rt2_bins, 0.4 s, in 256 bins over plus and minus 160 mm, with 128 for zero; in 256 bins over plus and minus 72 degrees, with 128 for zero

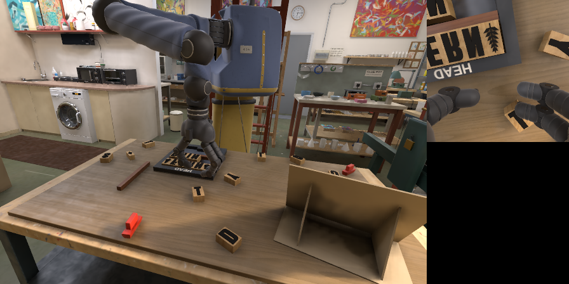R 746 -426 941, -1 0 -100, 69 73 -1, 47, tips 0 -35 159, 15 34 160, -15 34 160. Base. Camera 1318 -522 1266, -90 23 -36, 24 97 3

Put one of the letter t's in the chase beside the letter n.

0 165 123 124 128 128 71 176 128 128 128 128 128 128 128 128 128 128 128 128
